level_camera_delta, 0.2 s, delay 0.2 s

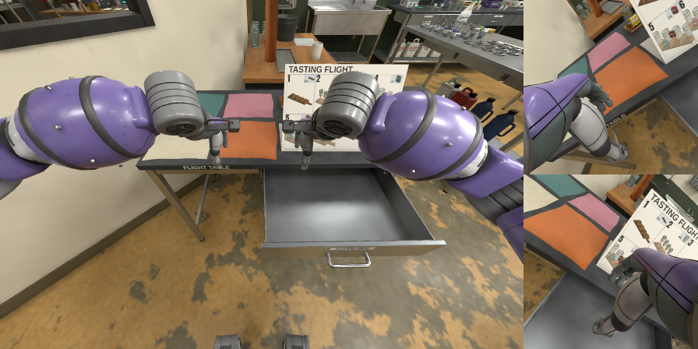R 109 326 346, 0 100 0, 0 0 100, 70, tips 15 4 124, 21 89 126, 4 89 125, -13 89 122. L -110 325 345, 0 100 0, 0 0 -100, 70, tips 15 -5 124, 21 -89 125, 4 -89 125, -12 -90 122. Base. Head 0 50. Camera 1328, 0 77 64, 100 0 0

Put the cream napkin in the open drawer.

R500500500500500500499t500500500i500500500m500500500r500500500 L500500500500500500499t500500500i500500500m500500500r500500500 B502568503
